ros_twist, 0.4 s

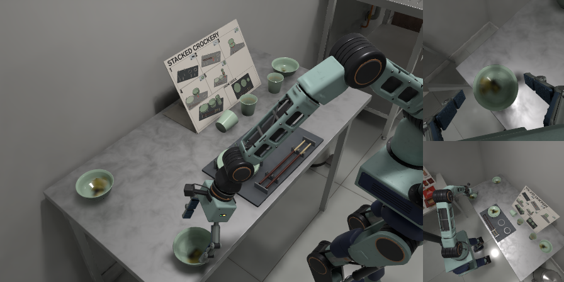R 294 615 83, 16 41 -90, 93 -36 0, 138. Base. Camera -219 977 1041, 56 -47 -69, -66 -75 -2

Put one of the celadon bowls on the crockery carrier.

twist: {linear: {x: 0.001, y: 0.002, z: -0.062}, angular: {x: 0.00, y: 0.00, z: 0.00}}
gripper: {position: 0.112}
cmd_vel: {linear: {x: 0.000, y: 0.000}, angular: {z: 0.000}}
